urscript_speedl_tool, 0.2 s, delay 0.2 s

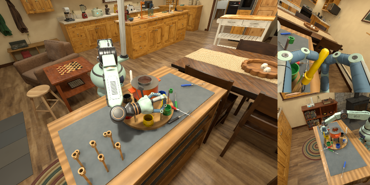R 110 433 504, 92 0 40, 40 0 -92, 9, tips 0 -20 132, 5 7 131, -7 7 130. Base. Camera 639, -4 61 79, 100 6 0

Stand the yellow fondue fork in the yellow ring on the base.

speedl(in_tool([-0.003, 0.001, -0.084, 0.00, 0.00, 0.00]), a=5)
rq_move(184)
set_thumb([0.000, -0.010, 0.002])
set_index([0.017, 0.006, 0.003])
set_middle([-0.014, 0.007, 0.002])
set_base([0.000, 0.000, 0.00])
